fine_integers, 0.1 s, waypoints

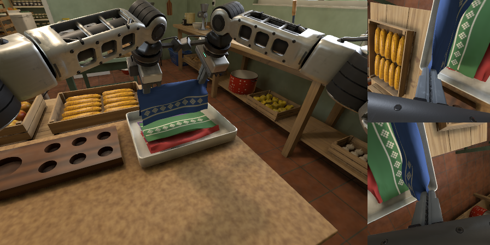R 668 -194 945, 49 10 -87, 85 17 50, 2. L 631 -10 944, 49 10 -87, -85 -17 -50, 2. Base. Head -12 35. Camera 127 -18 1164, 80 -17 -57, -21 -98 0
66787,-19387,94455,17487,21304,5672,203,63139,-993,94423,-20897,17145,-4550,194,0,0,0,-2088,6104

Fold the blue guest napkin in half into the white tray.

66744,-19382,94530,17480,21292,5680,330,63098,-967,94489,-20882,17113,-4601,304,-1,1,4,-2059,6104
